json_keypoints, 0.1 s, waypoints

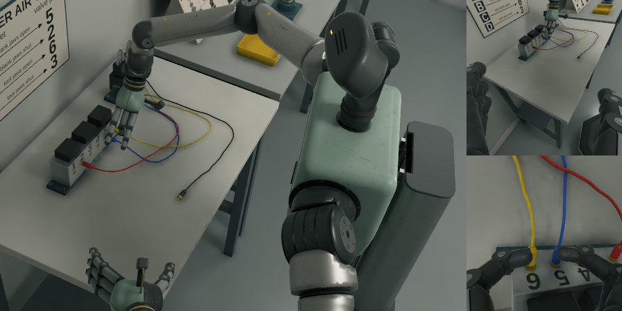R 629 -312 70, 9 27 -96, -7 96 26, 24, tips 0 -22 129, 23 103 129, 0 20 131, -23 102 129. L 400 288 320, 39 -84 -37, -92 -35 -18, 126, tips 0 76 145, 23 -74 147, 0 -74 147, -23 -74 147. Base. Camera 178 943 1333, 7 -71 -70, -97 -22 12
{"right": {"points": [618.4, -343.4, 184.9, 630.8, -333.0, 63.9, 627.6, -290.2, 75.5], "thumb": [0.0, -22.0, 128.6], "index": [23.0, 102.8, 129.0], "middle": [0.0, 20.2, 130.6], "ring": [-23.0, 102.3, 129.3]}, "left": {"points": [352.9, 388.7, 364.3, 332.5, 262.1, 306.9, 467.0, 312.9, 333.2], "thumb": [0.0, 75.8, 144.9], "index": [23.0, -74.1, 146.5], "middle": [0.0, -74.1, 146.5], "ring": [-23.0, -74.1, 146.5]}, "base": [0.0, 0.0, 0.000]}

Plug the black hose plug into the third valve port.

{"right": {"points": [546.6, -310.9, 200.4, 582.6, -302.8, 84.1, 563.6, -263.4, 89.3], "index": [23.0, 102.9, 129.3], "middle": [0.0, 20.1, 130.2], "ring": [-23.0, 102.2, 129.4]}, "left": {"points": [352.1, 388.7, 364.5, 331.9, 262.1, 307.0, 466.3, 312.9, 333.5]}, "base": [-0.2, 0.0, 0.000]}
